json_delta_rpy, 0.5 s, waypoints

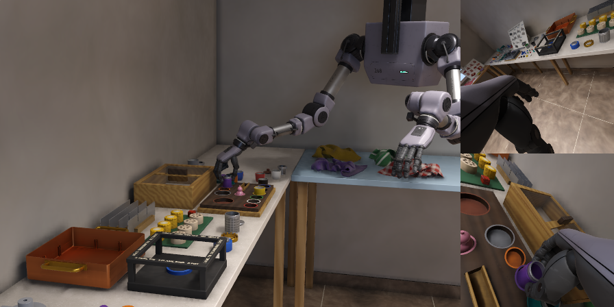R 630 -391 64, 0 0 -100, 92 -39 0, 31, tips 15 22 124, 23 70 125, 5 68 125, -12 43 56, -28 40 50. L 592 425 246, 0 0 -100, -100 0 0, 96, tips 15 12 123, 26 -105 124, 5 -106 125, -16 -106 122, -40 -102 103. Base. Camera 2035 1323 628, -63 -75 -20, -77 64 0

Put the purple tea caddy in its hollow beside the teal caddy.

{"right": {"position": {"x": 0.0, "y": 0.0, "z": -5.0}, "grip": 0.17, "thumb": {"thumb_x": 0.9, "thumb_y": 5.8, "thumb_z": -1.0}, "index": {"index_x": 0.0, "index_y": -4.2, "index_z": -1.0}, "middle": {"middle_x": 0.0, "middle_y": -2.1, "middle_z": -1.1}, "ring": {"ring_x": 0.1, "ring_y": 0.1, "ring_z": 0.0}, "little": {"little_x": 0.2, "little_y": 0.1, "little_z": -0.1}}, "left": {"position": {"x": 0.1, "y": -0.1, "z": -0.1}}, "base": {"forward": 0.0, "left": -0.1, "turn_left": 0.0}}
